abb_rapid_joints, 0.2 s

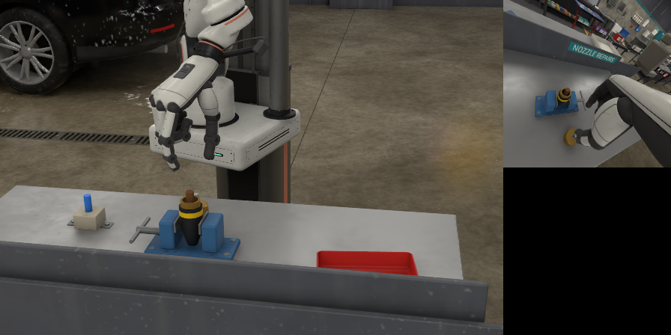R joints -42 1 120 -58 51 76, 515 279 1003, 3 7 -100, 95 -30 1, 40, tips 21 24 177, 22 109 178, 9 62 105, -14 58 93, -30 55 84. Torso joints 495. Base. Camera 1589 1075 1521, -79 -48 -38, -52 86 -2
MoveAbsJ [-41.7,1.3,119.6,-58.5,51.4,76.1], vmax, fine, tool0;
g_MoveTo 40.0;
Set_thumb [21.2,24.2,176.5];
Set_index [21.5,108.9,177.6];
Set_middle [8.5,61.9,104.8];
Set_ring [-13.9,57.7,92.7];
Set_little [-30.1,55.4,83.6];
Set_torso [495.3];
Set_base [0.0,0.0,0.0];

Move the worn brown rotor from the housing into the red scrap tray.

MoveAbsJ [-41.2,2.2,118.2,-59.8,50.5,85.2], vmax, fine, tool0;
g_MoveTo 39.9;
Set_thumb [21.1,24.4,176.5];
Set_middle [8.6,61.9,105.2];
Set_ring [-13.9,56.8,93.2];
Set_little [-29.9,55.5,84.1];
Set_base [0.2,-0.1,0.0];
